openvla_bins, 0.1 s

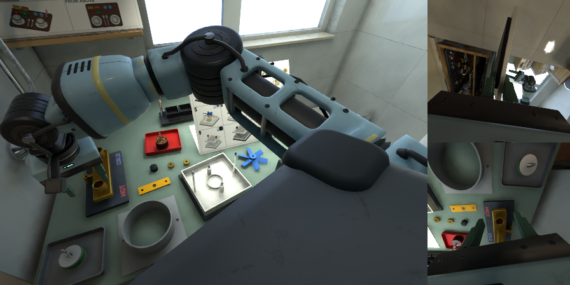R -309 101 477, -7 66 75, -80 41 -43, 64. L -417 514 233, -16 -68 72, -1 -73 -69, 16. Base. Head -39 43. Camera 557, 0 -73 -69

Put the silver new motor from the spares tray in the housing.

122 140 115 126 130 127 148 128 128 128 128 128 128 0 128 128 128 128 128
